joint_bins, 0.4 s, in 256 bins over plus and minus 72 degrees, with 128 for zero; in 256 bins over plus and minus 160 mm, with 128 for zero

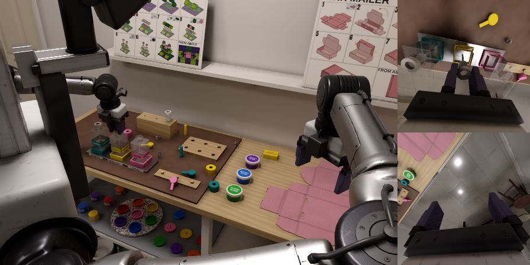R joints 108 36 -93 89 105 -98 54, 560 -187 327, 0 0 -100, 0 -100 0, 94. L joints 82 102 -89 126 80 -79 61, 324 517 146, 12 8 -99, 58 -82 0, 27. Torso joints 341. Base. Camera 70 -513 728, 44 74 -51, 87 -50 1

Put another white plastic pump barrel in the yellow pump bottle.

128 128 128 128 128 128 128 255 128 128 128 128 128 128 128 107 128 128 128 128
